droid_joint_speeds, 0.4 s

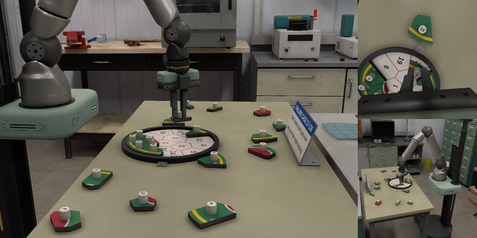R joints -11 25 -15 125 12 31 42, 448 -18 63, 1 0 -100, 83 56 0, 16. Torso joints 513. Base. Camera 599 -1070 354, -14 95 -28, 99 14 -2

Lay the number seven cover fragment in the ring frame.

[0.01, 0.09, 0.02, -0.01, 0.04, -0.06, 0.01, 1.00, 0.000, 0.000, 0.000, 0.000]
